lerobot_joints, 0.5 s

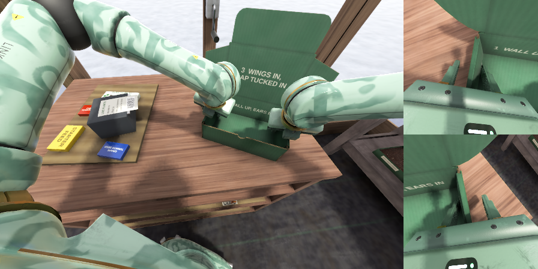R joints 138 20 -125 113 98 -82 115, 592 -121 35, 49 -18 -85, -1 -98 21, 51. L joints 129 26 -115 114 95 -94 115, 594 128 35, 51 18 -84, -2 -97 -22, 50. Torso joints 132. Base. Camera 239 27 372, 56 22 -80, 37 -93 0
{"right_j1.pos": 137.8, "right_j2.pos": 20.1, "right_j3.pos": -124.5, "right_j4.pos": 112.8, "right_j5.pos": 97.5, "right_j6.pos": -81.9, "right_j7.pos": 115.4, "right_grip.pos": 46, "left_j1.pos": 129.2, "left_j2.pos": 25.9, "left_j3.pos": -114.9, "left_j4.pos": 113.9, "left_j5.pos": 95.3, "left_j6.pos": -93.8, "left_j7.pos": 115.4, "left_grip.pos": 45, "t1.pos": 131.5, "forward.pos": 0.0, "left.pos": 0.0, "turn_left.pos": 0.0}

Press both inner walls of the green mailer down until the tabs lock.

{"right_j1.pos": 137.2, "right_j2.pos": 21.5, "right_j3.pos": -124.5, "right_j4.pos": 111.6, "right_j5.pos": 96.7, "right_j6.pos": -81.3, "right_j7.pos": 112.6, "right_grip.pos": 46, "left_j1.pos": 129.1, "left_j2.pos": 28.3, "left_j3.pos": -115.0, "left_j4.pos": 113.5, "left_j5.pos": 94.7, "left_j6.pos": -93.2, "left_j7.pos": 113.0, "left_grip.pos": 45, "t1.pos": 131.5, "forward.pos": 0.0, "left.pos": -0.1, "turn_left.pos": 0.0}
